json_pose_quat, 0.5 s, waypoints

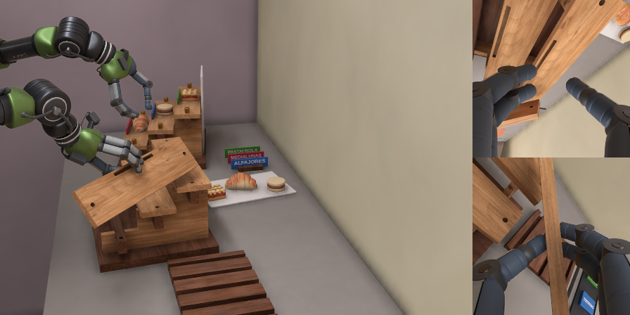R 342 -116 255, 85 4 -53, 47 -52 71, 8, tips 0 -11 144, 12 14 146, -12 13 146. L 376 145 306, 40 -21 -89, 82 51 25, 30, tips 0 24 145, 12 -23 147, -12 -23 147. Base. Camera 308 -1334 753, 19 91 -37, 98 -21 0
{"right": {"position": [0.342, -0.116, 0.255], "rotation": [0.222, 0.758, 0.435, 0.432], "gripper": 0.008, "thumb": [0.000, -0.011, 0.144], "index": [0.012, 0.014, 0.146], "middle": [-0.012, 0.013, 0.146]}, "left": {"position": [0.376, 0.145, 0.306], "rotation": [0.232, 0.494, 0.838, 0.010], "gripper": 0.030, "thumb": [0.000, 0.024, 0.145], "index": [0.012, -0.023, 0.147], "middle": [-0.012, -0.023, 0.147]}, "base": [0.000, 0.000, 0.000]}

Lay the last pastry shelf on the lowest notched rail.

{"right": {"position": [0.289, -0.075, 0.253], "rotation": [0.227, 0.633, 0.593, 0.443], "gripper": 0.000, "thumb": [0.000, 0.006, 0.136], "index": [0.012, -0.005, 0.138], "middle": [-0.012, -0.004, 0.139]}, "left": {"position": [0.377, 0.146, 0.306], "rotation": [0.232, 0.494, 0.838, 0.011], "middle": [-0.012, -0.023, 0.146]}}
